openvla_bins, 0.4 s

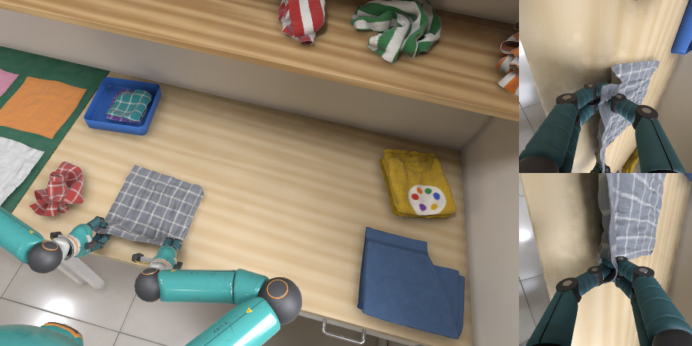R -249 219 1059, -1 -16 99, 19 -97 -15, 0, tips 0 0 144, 12 3 147, -12 4 147. L -459 167 1079, 19 -13 97, 20 -97 -17, 0, tips 0 4 144, 12 -2 146, -12 -3 147. Base. Camera 1842, 6 -53 -84

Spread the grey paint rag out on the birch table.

128 130 126 124 129 128 39 128 101 136 128 151 133 128 151 133 128 130 127 124 127 128 41 128 153 136 128 106 134 128 105 134 128 128 128
